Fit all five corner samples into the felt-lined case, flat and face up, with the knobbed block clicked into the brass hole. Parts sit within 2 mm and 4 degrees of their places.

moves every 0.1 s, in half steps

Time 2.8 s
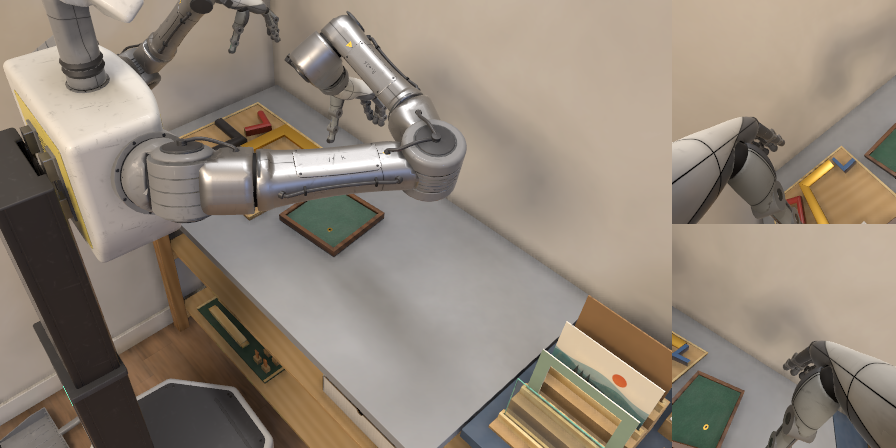C544 R511704540500600500580500560103t509490633i525612635m507613635r489613631e538658451 L451699621500600500420500440104t509510633i525388635m506387635r489387631e374715609

B470470430
B473473437
B478477448
B483482461
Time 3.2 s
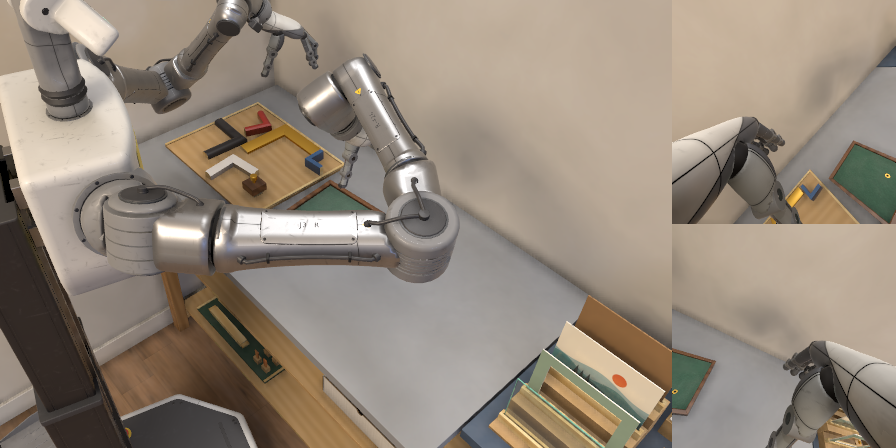C544 R519704498500600500590500544103t509490633i525612635m507613635r489613631e530659410 L476699589500600500410500456104t509510633i525388635m506387635r489387631e397715593

B490490478
hold
hold
hold
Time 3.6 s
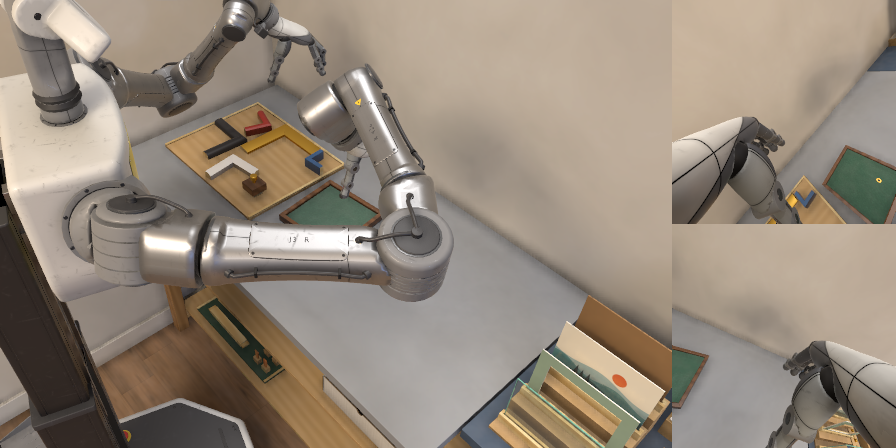C544 R520705494500600500591500541103t509490633i525612635m507613635r489613631e527659401 L479699585500600500409500458104t509510633i525388635m506387635r489387631e401715589

hold
hold
hold
hold
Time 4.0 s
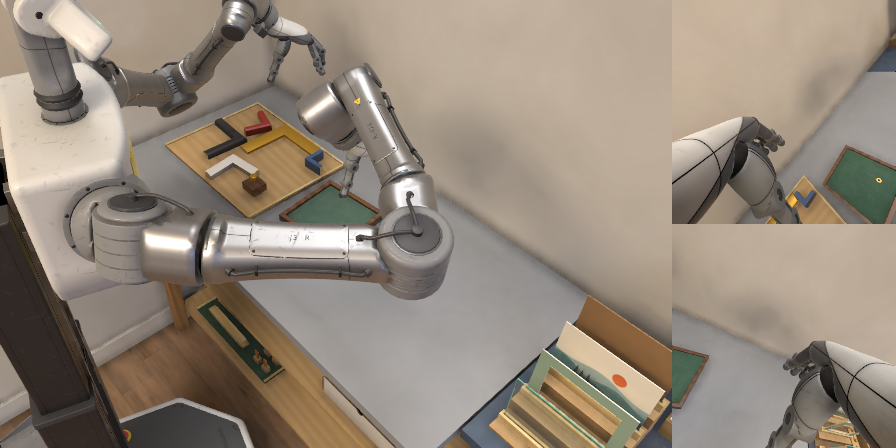C544 R519704493500600500591500541103t509490633i525612635m507613635r489613631e527659401 L479699585500600500409500458104t509510633i525388635m506387635r489387631e401715589

hold
hold
hold
hold
